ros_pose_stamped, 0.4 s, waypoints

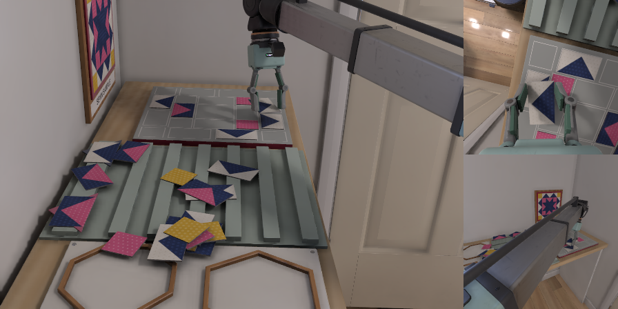R 829 -236 64, -25 15 -95, 56 83 -1, 50. Base. Camera 141 730 510, 57 -70 -44, -76 -65 4
pose: {position: {x: 0.8294, y: -0.2361, z: 0.0642}, orientation: {x: -0.291, y: -0.945, z: -0.037, w: 0.146}}
gripper: {position: 0.0501}
base: {forward: 0.0000, left: 0.0000, turn_left: 0.000}

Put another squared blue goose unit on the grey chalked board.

pose: {position: {x: 0.8766, y: -0.3107, z: 0.0473}, orientation: {x: -0.419, y: -0.896, z: -0.057, w: 0.138}}
gripper: {position: 0.0463}
